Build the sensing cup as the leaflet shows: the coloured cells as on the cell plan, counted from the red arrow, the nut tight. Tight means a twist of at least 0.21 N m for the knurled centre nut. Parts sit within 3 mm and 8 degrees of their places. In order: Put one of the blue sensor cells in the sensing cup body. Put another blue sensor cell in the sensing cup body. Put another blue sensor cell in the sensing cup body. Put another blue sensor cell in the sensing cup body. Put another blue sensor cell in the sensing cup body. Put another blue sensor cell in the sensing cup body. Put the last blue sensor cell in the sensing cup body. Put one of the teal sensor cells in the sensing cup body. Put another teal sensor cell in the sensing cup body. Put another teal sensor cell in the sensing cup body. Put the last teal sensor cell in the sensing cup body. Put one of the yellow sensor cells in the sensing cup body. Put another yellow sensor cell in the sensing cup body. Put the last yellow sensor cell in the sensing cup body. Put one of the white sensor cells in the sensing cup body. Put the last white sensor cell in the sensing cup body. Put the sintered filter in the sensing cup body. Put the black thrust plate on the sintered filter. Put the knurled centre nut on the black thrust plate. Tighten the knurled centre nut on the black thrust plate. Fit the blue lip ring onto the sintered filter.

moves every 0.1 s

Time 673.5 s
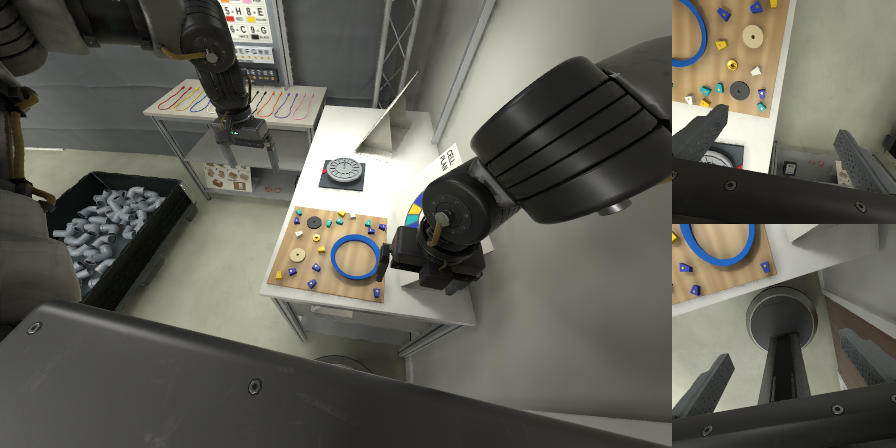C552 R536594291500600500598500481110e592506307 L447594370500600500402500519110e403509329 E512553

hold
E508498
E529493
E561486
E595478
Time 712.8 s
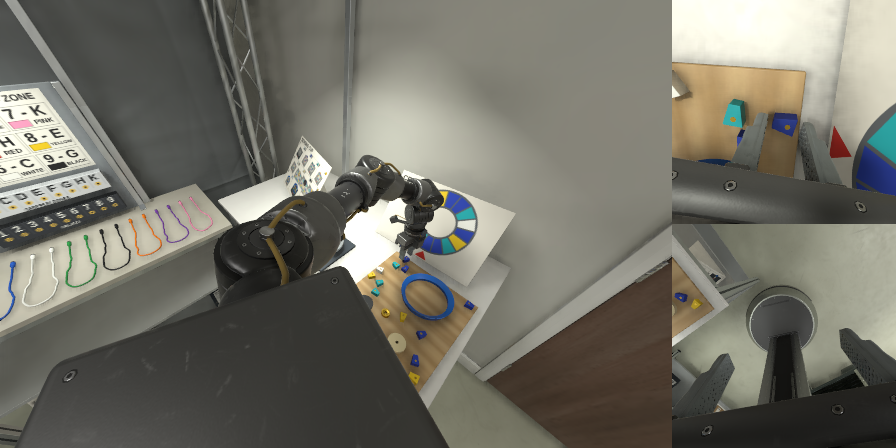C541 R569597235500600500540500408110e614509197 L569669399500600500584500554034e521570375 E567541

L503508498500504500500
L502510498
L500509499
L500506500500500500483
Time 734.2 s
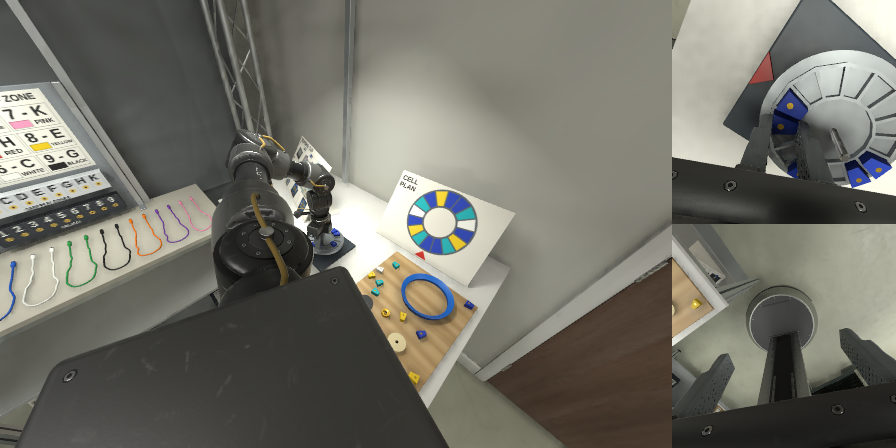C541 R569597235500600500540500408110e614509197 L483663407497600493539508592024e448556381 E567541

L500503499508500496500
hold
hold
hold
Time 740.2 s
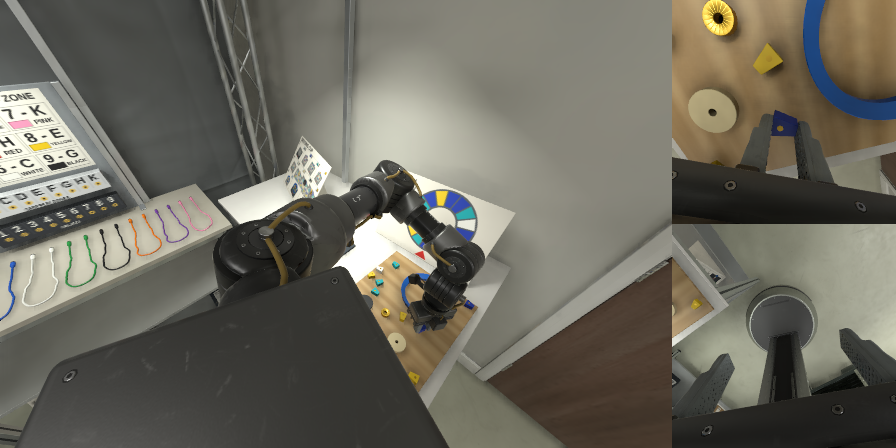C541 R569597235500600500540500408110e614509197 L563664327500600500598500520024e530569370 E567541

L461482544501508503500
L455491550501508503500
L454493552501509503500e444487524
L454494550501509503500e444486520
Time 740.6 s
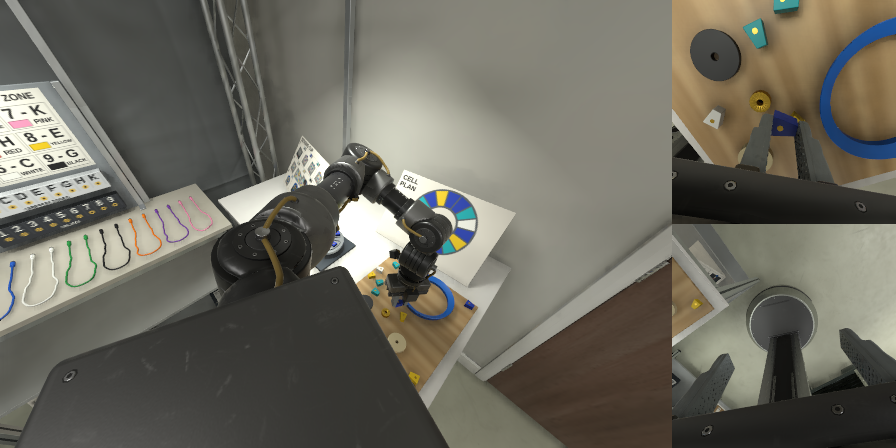C541 R569597235500600500540500408110e614509197 L548659345496600501600503509024e511563380 E567541

L455493550501509504500e443485517
L455493550501509504500
L455493551501509503500
L455494551501509503500
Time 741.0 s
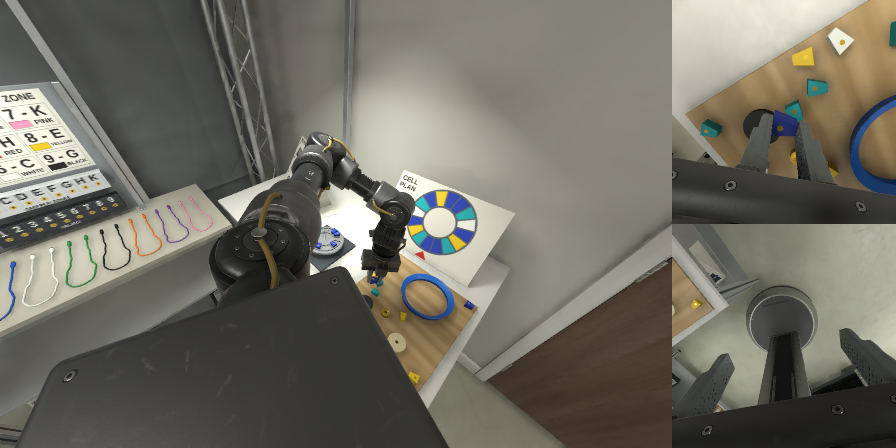C541 R569597235500600500540500408110e614509197 L532657362493600503600508498024e488559386 E567541

L454494551501509503500
L454493551501509504500
L455493551500509503500
L455493550500509503500
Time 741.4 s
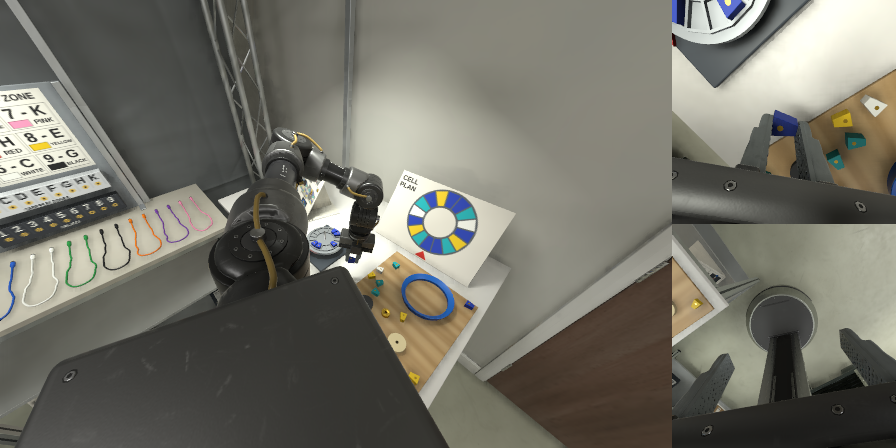C541 R569597235500600500540500408110e614509197 L514655381489599504598512486024e468556385 E567541

L455493550501509503500
L455493551501509504500
L455493551501509504500
L455494550500509504500
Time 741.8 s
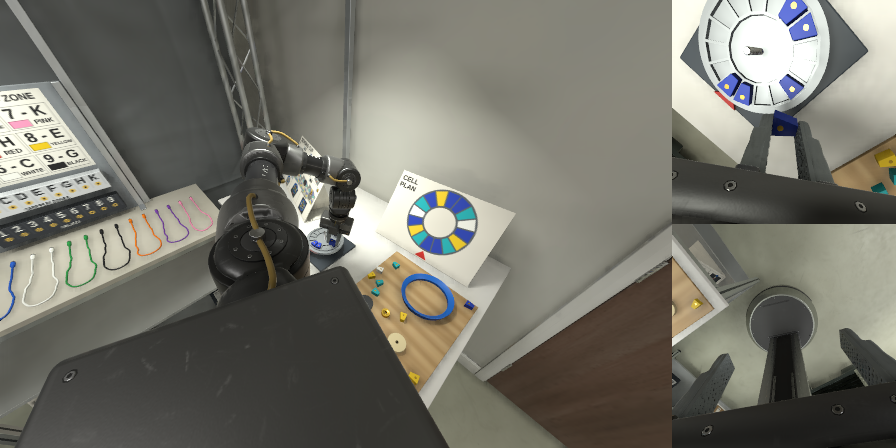C541 R569597235500600500540500408110e614509197 L495652403485599506595516473024e455555382 E567541

L455494550500509504500
L459499546500508503500
L465509540501507503500
L476517527501505502500
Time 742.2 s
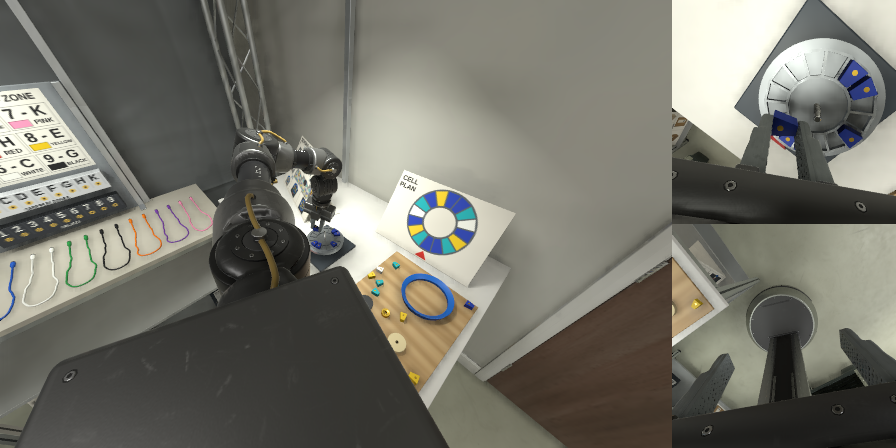C541 R569597235500600500540500408110e614509197 L478652421482598507591519463024e451555381 E567541

L489519514
L498514504
L501507500501501501500
hold
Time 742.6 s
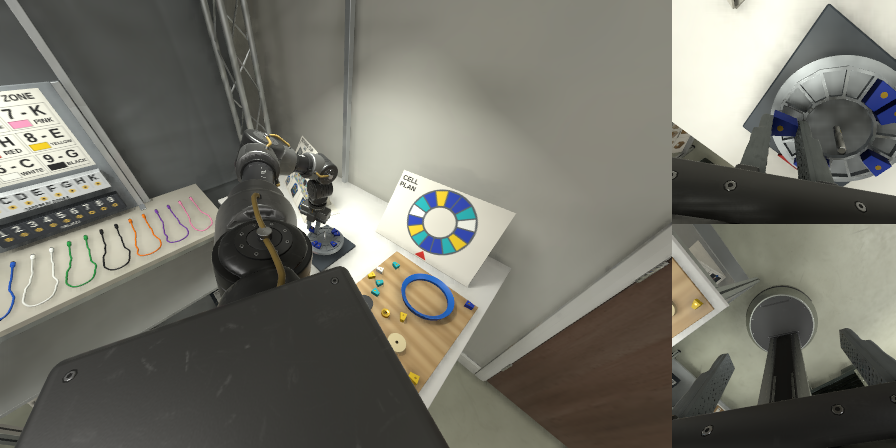C541 R569597235500600500540500408110e614509197 L475657424481598508590521461024e453556382 E567541

L500500499
hold
L500502499
L501506499500499499500
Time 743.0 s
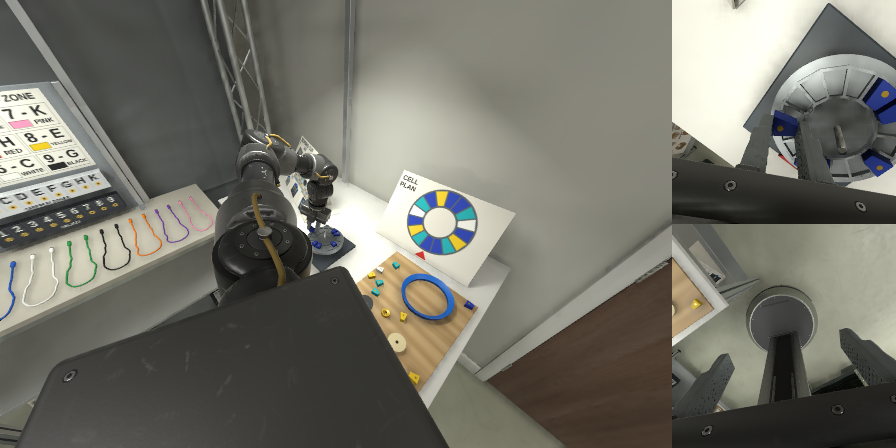C541 R569597235500600500540500408110e614509197 L475657424480598508590521461024e453556382 E567541

L501511499
L500511499
L501509499500500499500
L502505498
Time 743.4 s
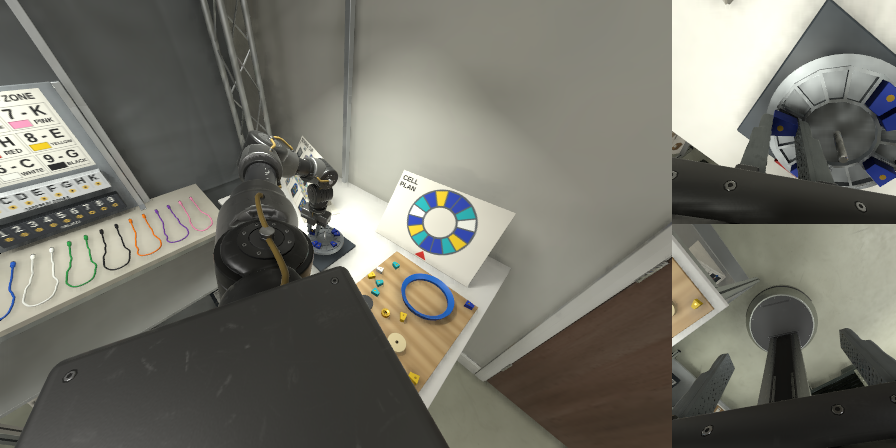C541 R569597235500600500540500408110e614509197 L475661424481598508590521462024e455557382 E567541

L504503498499500498500
L504501498497500493500
L502502499495500489500
L500503500494500486500
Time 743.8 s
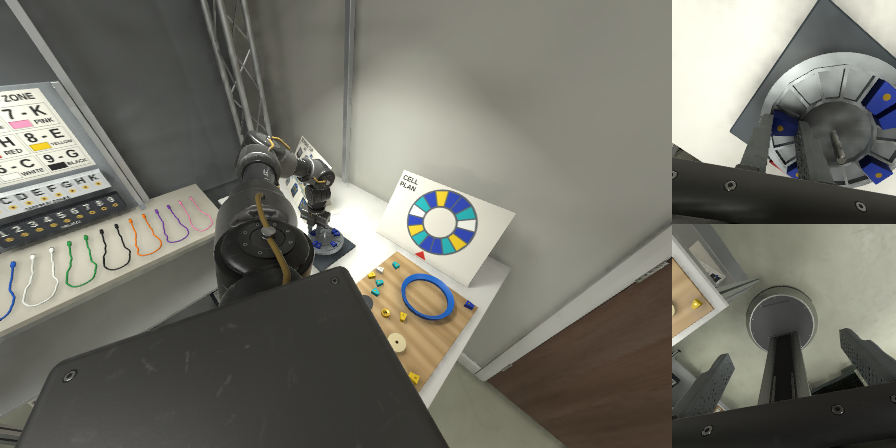C541 R569597235500600500540500408110e614509197 L476662423486599506591515461024e453557382 E567541

L499503500494500487500
hold
L500501500
hold
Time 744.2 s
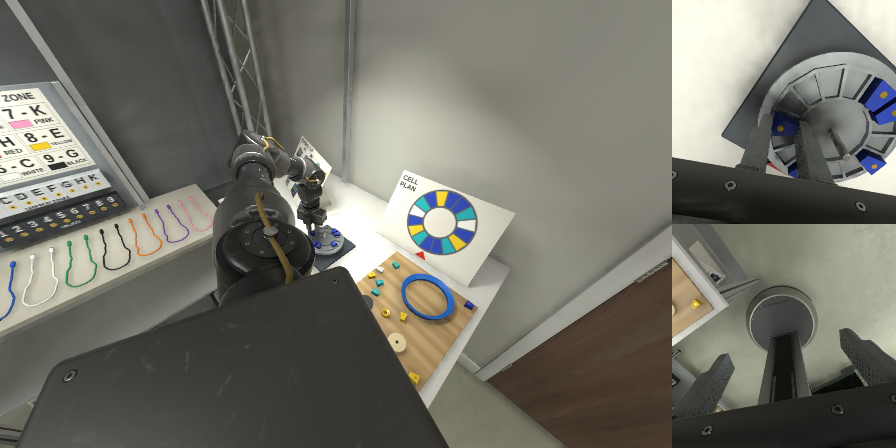C541 R569597235500600500540500408110e614509197 L476663424500600500592500461024e450557381 E567541

hold
L501501500500500499510
L501501500500500499506
hold
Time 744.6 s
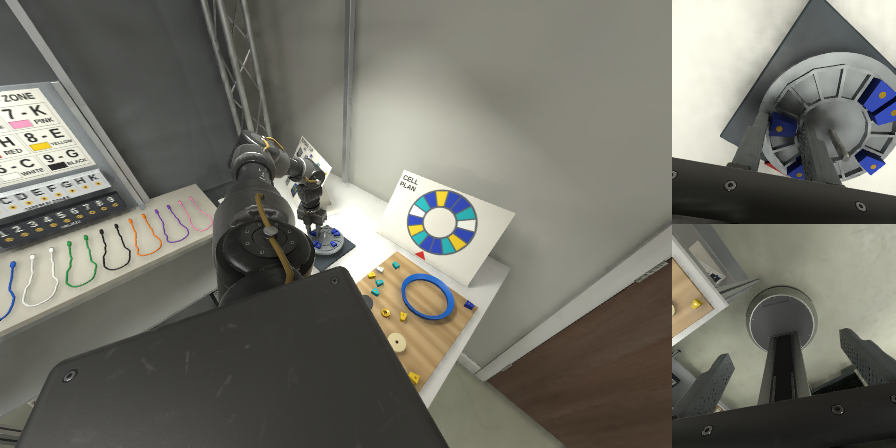C541 R569597235500600500540500408110e614509197 L476663424501600500592499461034e450557381 E567541

hold
hold
L499493499
L500483499500500500504
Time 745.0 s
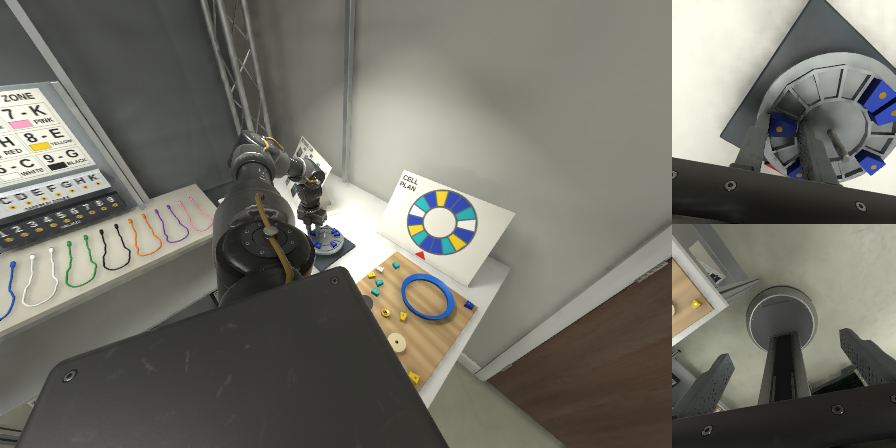C541 R569597235500600500540500408110e614509197 L476663424501600500592499461030e449557381 E567541

L511474494500501500500
L527471485500502500500
L544479475500504501500
L554492470500504501500
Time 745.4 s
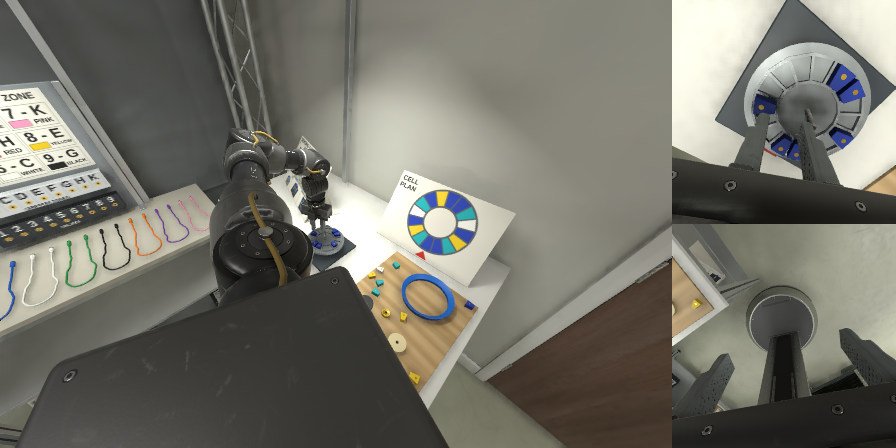C541 R569597235500600500540500408110e614509197 L484654419500600500591500459034e448555380 E567541

L563500465499505500500
L562505464499505500500
L561505465499505500500
L560506466500505499500e542505509
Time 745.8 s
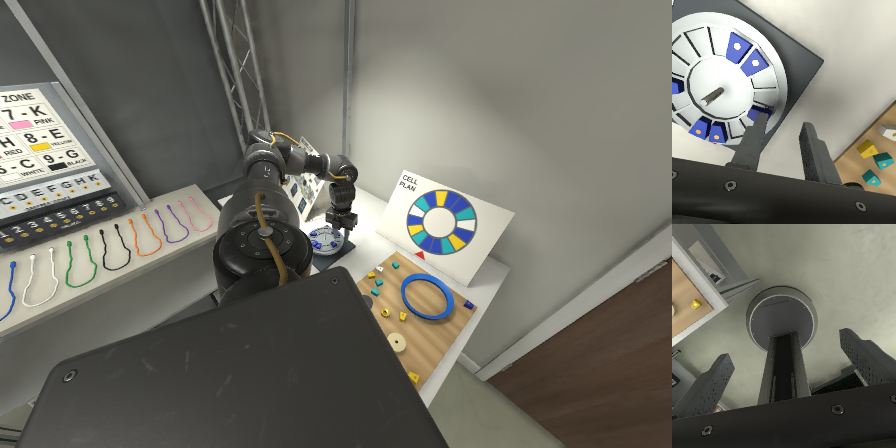C541 R569597235500600500540500408110e614509197 L507654406500600500588500453034e459557384 E567541

L561506466500505499500
L561505466500505500500
L562505465500505500500
L562505466500505500500
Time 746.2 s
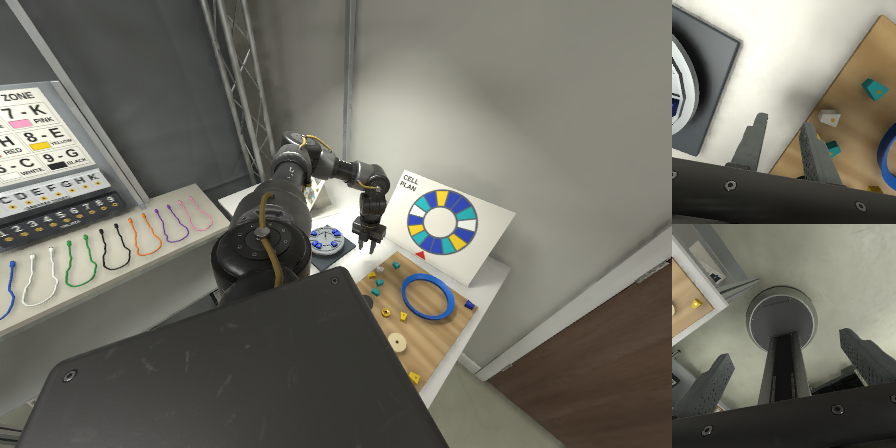C541 R569597235500600500540500408110e614509197 L532656393500600500585500447034e479559386 E567541

L560505466500504500500
L560505466500504500500
L560505466500505500500
L562505465500505499500e560505484
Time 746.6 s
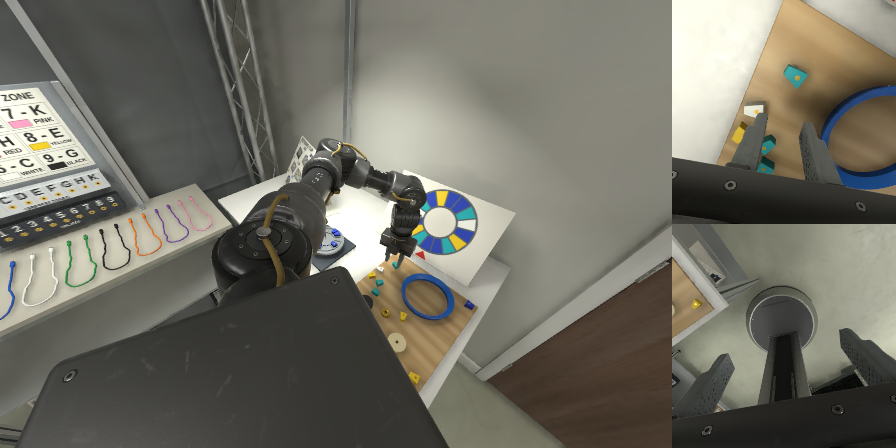C541 R569597235500600500540500408110e614509197 L555659381500600500582500442034e501563383 E567541

L561505466500505500500
L561505466500505500500
L560505466500505500500
L560505465500505499500
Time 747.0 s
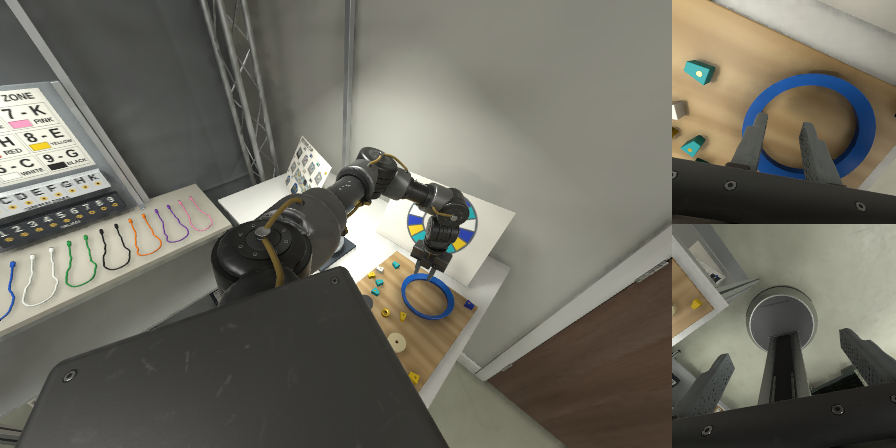C541 R569597235500600500540500408110e614509197 L579661368500600499578500437034e525565374 E567541

L561505465500505499500
L561505466500505500500
L558505468500504500500
L553505470501504500500
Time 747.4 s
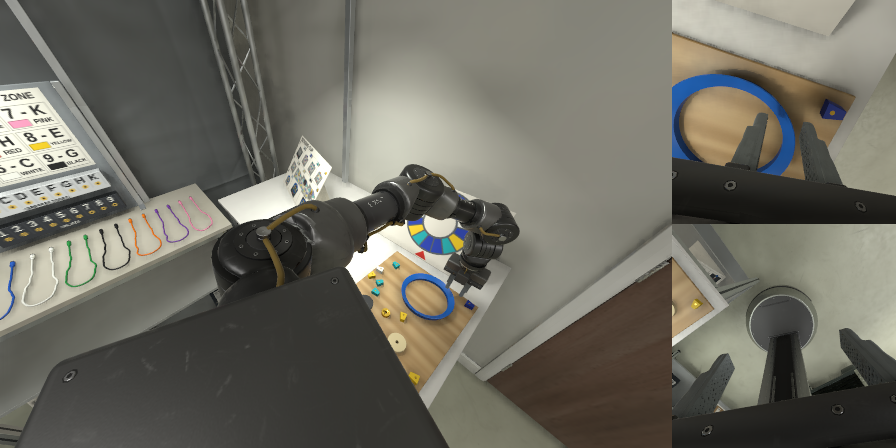C541 R569597235500600500540500408110e614509197 L600662357500600499574499433034e548568356 E567541

L538508478501503499500
L522512487
L508512497
hold
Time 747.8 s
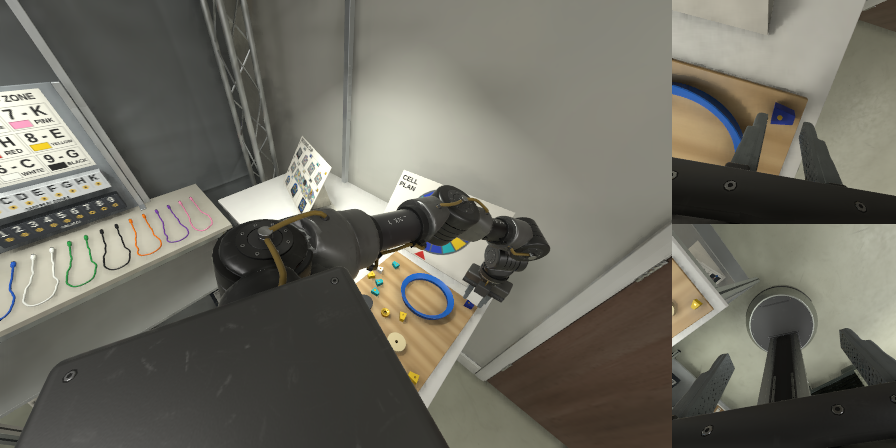C541 R569597235500600500540500408110e614509197 L613667349500600500572500430034e558572343 E567541

hold
hold
hold
L499503498500502500500
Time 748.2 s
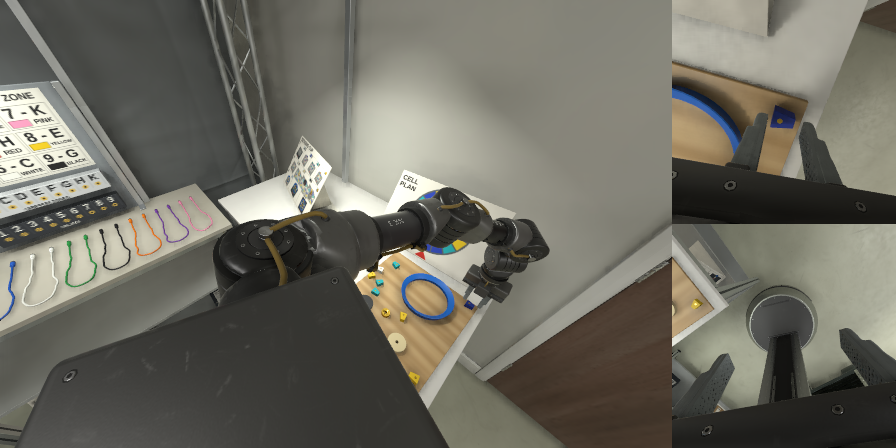C541 R569597235500600500540500408110e614509197 L613667349500600500572499430034e558572342 E567541

L499508498500504501500
L498512498
L500512499500502500500
L500509500
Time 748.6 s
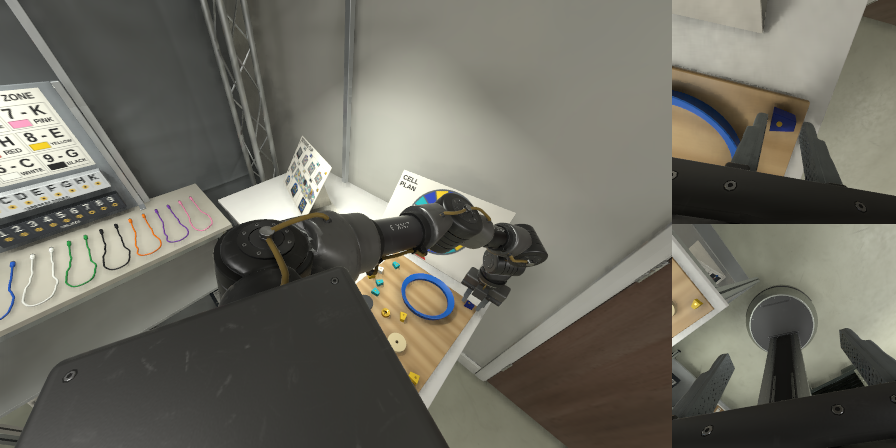C541 R569597235500600500540500408110e614509197 L613671349500600500569500428034e559575340 E567541

L500506500500500500483
L500503500
hold
hold
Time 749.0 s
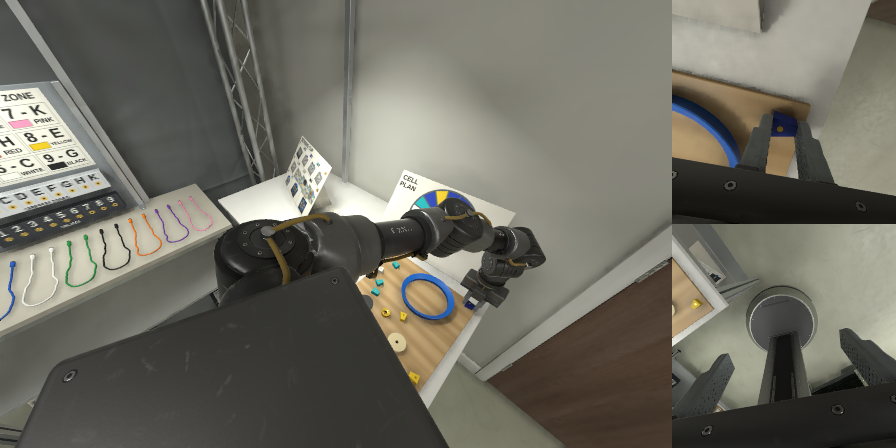C541 R569597235500600500540500408110e614509197 L613672349500600500569500428024e559576339 E567541

L500499500
L500490500500500500492
L497480502
L486471510501503500500
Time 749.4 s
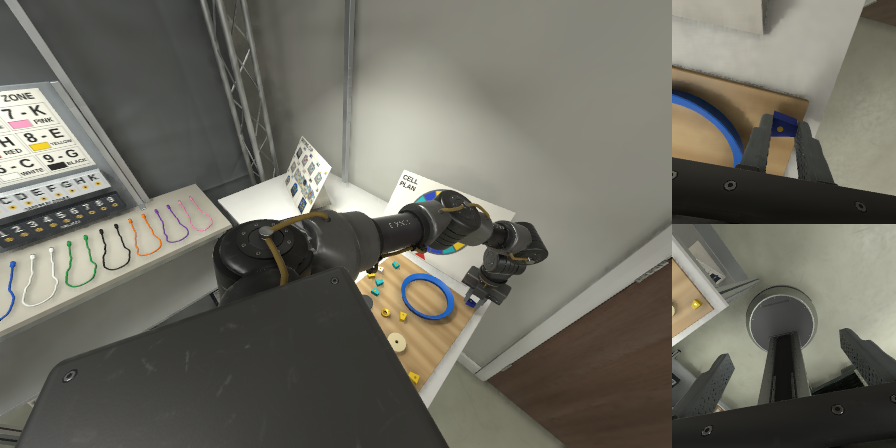C541 R569597235500600500540500408110e614509197 L613669349500600500569500428024e558573341 E567541

L471470519502505500500
L456477530502508500500
L447486536502509500500e451481554
L442493540502510501500
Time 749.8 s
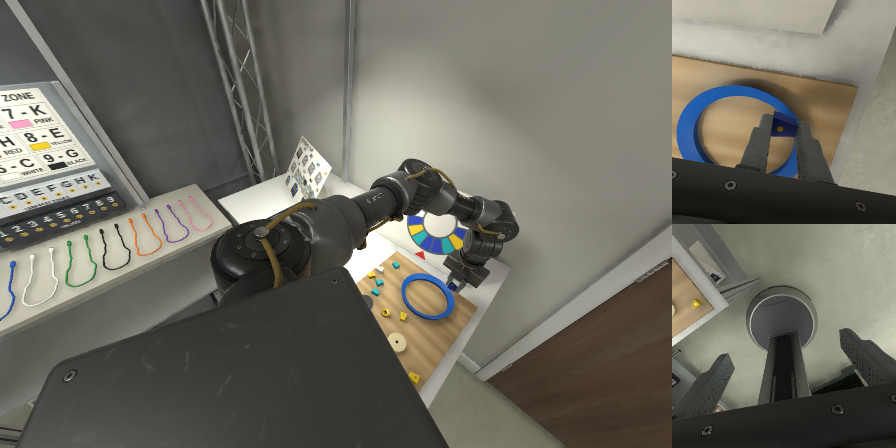C541 R569597235500600500540500408110e614509197 L596660360500600504561503421024e544565361 E567541

L443494540502510501500
L443495539502510501500
L443494539503510501500
L443493539503510501500
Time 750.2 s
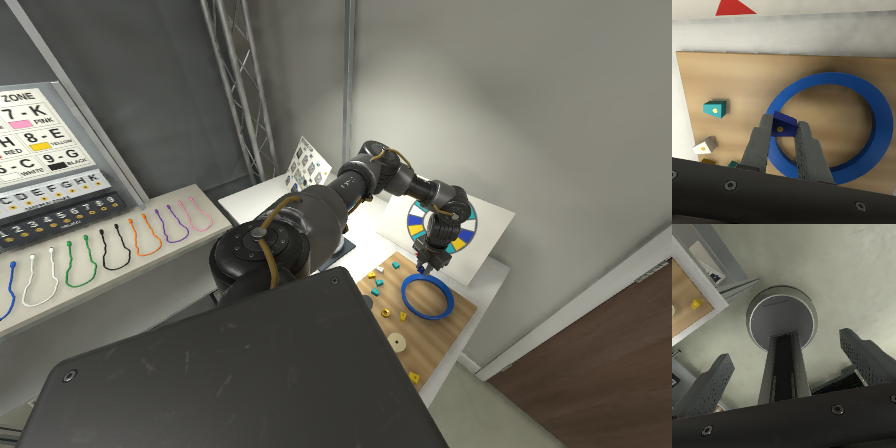C541 R569597235500600500540500408110e614509197 L576658373500600506551505414024e523561376 E567541

L443494539502510501500
L443494539502510501500
L443494540503510501500
L444494539503510501500e446490513
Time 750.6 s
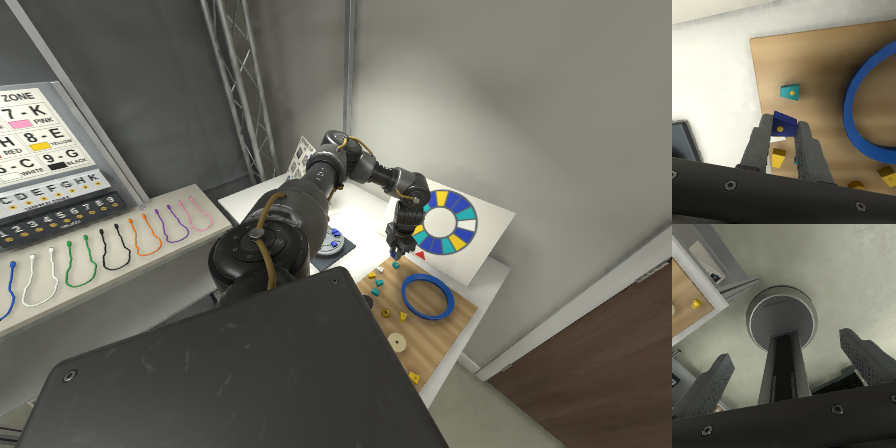C541 R569597235500600500540500408110e614509197 L554656388500600510539509408024e501558384 E567541

L443494539503510501500e445490509
L444493538503510502500
L443493539503510502500
L443495539503510502500
